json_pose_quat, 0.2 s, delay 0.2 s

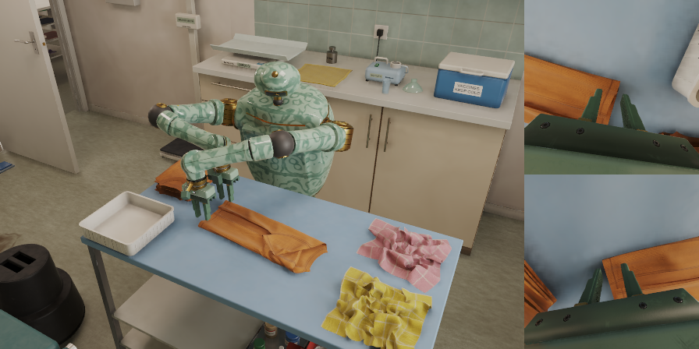R 446 -60 44, 1 9 -100, 7 99 9, 33. L 579 -72 44, 0 8 -100, -7 -99 -8, 34. Base. Camera 1597 753 1001, -74 -42 -52, -49 87 -2
{"right": {"position": [0.446, -0.060, 0.044], "rotation": [0.001, 0.037, 0.998, 0.046], "gripper": 0.033}, "left": {"position": [0.579, -0.072, 0.044], "rotation": [0.038, -0.999, 0.033, -0.001], "gripper": 0.034}, "base": [0.000, 0.000, 0.000]}

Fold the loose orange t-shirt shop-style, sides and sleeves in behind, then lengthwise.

{"right": {"position": [0.446, -0.060, 0.034], "rotation": [0.001, 0.038, 0.998, 0.046]}, "left": {"position": [0.579, -0.070, 0.034]}}
